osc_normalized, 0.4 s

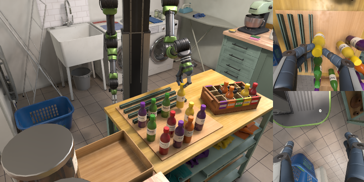R 100 -224 573, 9 0 -100, 100 -1 9, 126, tips 0 -75 146, 12 74 147, -12 74 147. L 658 169 1069, -4 -1 -100, 94 33 -4, 17, tips 0 16 145, 12 -17 146, -12 -19 147. Base. Camera 1658 -284 1731, -82 14 -56, 16 99 1

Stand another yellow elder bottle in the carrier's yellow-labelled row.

[0.000, 0.000, 0.000, 0.000, 0.000, 0.000, -1.00, 0.000, 0.000, 0.000, 0.000, 0.000, 0.000, 0.000, 0.000, 0.000, -0.013, 0.132, 0.580, 0.000, -0.002, 0.057, 0.97, 0.000, -0.025, -0.013, 0.000, 0.018, -0.009, 0.000, 0.018, -0.011, 0.000, 0.000, 0.000]
